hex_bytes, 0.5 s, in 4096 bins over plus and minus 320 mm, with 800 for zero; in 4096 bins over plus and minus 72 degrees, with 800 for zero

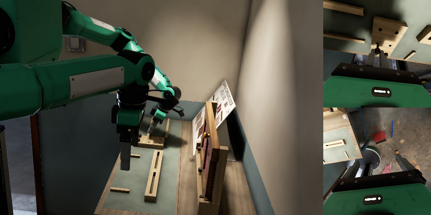R -48 381 688, 0 100 0, -8 0 -100, 110. L -4 652 1408, -40 91 4, -9 0 -100, 15. Base. Camera 1519, 3 35 93, 100 -7 0

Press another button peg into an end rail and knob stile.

7FF7FE7FF8008008000008099D96967FB97E804FFF800800800
